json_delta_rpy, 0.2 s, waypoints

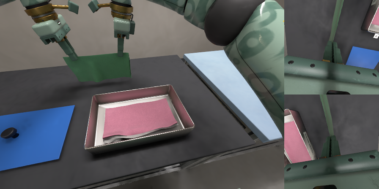R 644 -12 149, 0 18 -98, 100 -2 0, 2. L 649 165 148, 0 -16 -99, -100 3 0, 2. Base. Camera 228 -16 344, 66 -14 -74, -20 -98 0

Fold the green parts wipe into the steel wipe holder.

{"right": {"position": {"x": -5.0, "y": -23.0, "z": -0.8}, "grip": 0.00}, "left": {"position": {"x": -6.0, "y": -22.8, "z": -0.8}, "rotation": {"roll": 0.1, "pitch": 0.0, "yaw": -0.1}, "grip": 0.00}, "base": {"forward": 0.0, "left": -0.1, "turn_left": 0.0}}
